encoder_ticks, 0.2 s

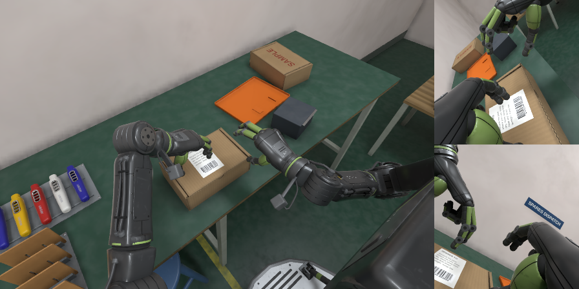R joints 18 18 -60 131 -49 -76 62, 441 -29 916, 76 8 -64, 65 -4 76, 68, tips 15 5 125, 24 89 125, 6 88 125, -9 40 66, -22 39 59. L joints 52 30 -37 91 83 -87 -44, 498 105 891, 4 -7 -100, -7 99 -7, 72, tips 15 -5 124, 24 -92 125, 7 -93 125, -10 -40 66, -21 -39 60. Torso joints 359. Base. Camera 136 282 1445, 52 -37 -77, -61 -79 -3
2252,2257,1364,3534,1488,1180,2755,68,15,5,125,24,89,125,6,88,125,-9,40,66,-22,39,59,2639,2388,1632,3081,2987,1060,1544,72,15,-5,124,24,-92,125,7,-93,125,-10,-40,66,-21,-39,60,359,0,0,2048

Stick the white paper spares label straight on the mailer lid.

2253,2272,1377,3562,1505,1172,2739,70,15,4,125,23,89,125,6,89,125,-9,41,66,-21,39,59,2592,2472,1723,3100,3050,1086,1533,70,15,-5,124,24,-90,125,7,-89,125,-10,-40,66,-21,-39,60,359,0,0,2048
